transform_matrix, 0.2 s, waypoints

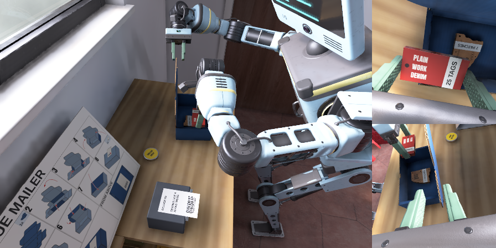R 617 -168 229, -11 76 -64, 99 13 -1, 30. L 500 75 120, 11 0 -99, 4 -100 0, 94. Base. Camera 503 746 719, 5 -72 -70, -99 -11 4
right matrix: -0.076 0.991 -0.106 0.617 0.636 0.130 0.761 -0.168 0.768 -0.009 -0.640 0.229; gripper: 0.030
left matrix: 0.993 0.043 0.109 0.500 0.043 -0.999 0.003 0.075 0.109 0.001 -0.994 0.120; gripper: 0.094
base: 0.000 0.000 0.000

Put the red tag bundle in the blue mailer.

right matrix: -0.076 0.991 -0.106 0.617 0.635 0.130 0.761 -0.168 0.768 -0.009 -0.640 0.229
left matrix: 0.990 0.090 0.108 0.514 0.090 -0.996 0.008 0.020 0.109 0.002 -0.994 0.111; gripper: 0.091
